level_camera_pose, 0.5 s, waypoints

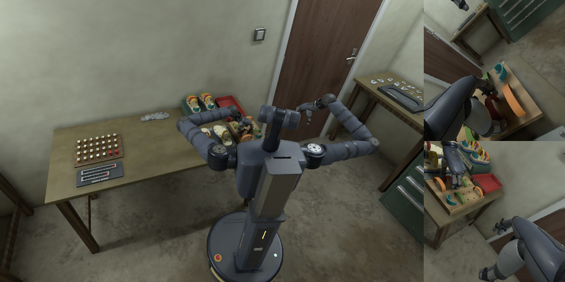R 598 974 1211, 0 100 0, -62 0 78, 82, tips 15 -2 124, 24 95 125, 6 95 125, -10 41 66, -21 39 59. L 260 1117 1226, 0 100 0, -94 0 -33, 52, tips 15 -13 124, 23 -80 125, 6 -80 125, -10 -40 63, -21 -40 57. Base. Camera 1143, 3 70 71, 100 -4 0
R650744553500600500438500578082t500500500i500500500m500500500r500500500l500500500 L565779556500600500406500467052t500500500i500500500m500500500r500500500l500500500 B500500500

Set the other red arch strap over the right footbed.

R650743553500600500438500578082 L562758556500600500406500467037t500488499i499507500m500507499r500500495l500500497
